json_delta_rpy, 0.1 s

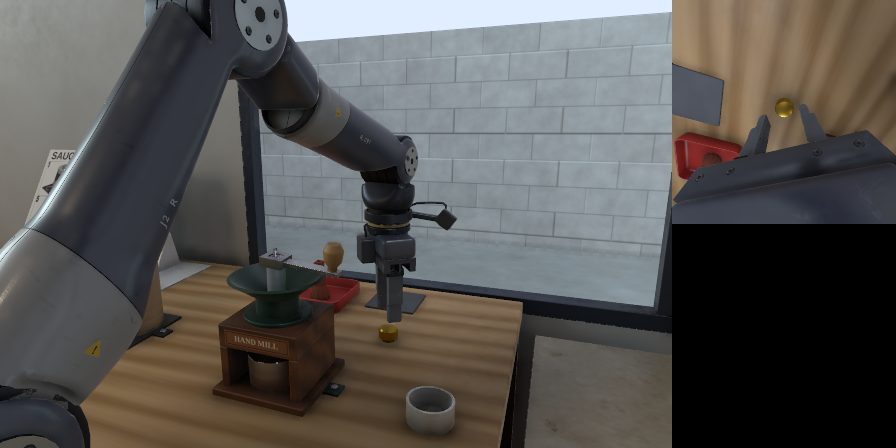R 600 -37 854, 1 0 -100, -75 -67 0, 44. Camera -46 -337 1157, 83 50 -23, 51 -86 -2

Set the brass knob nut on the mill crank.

{"arm": {"position": {"x": -0.5, "y": 0.8, "z": -11.2}}}
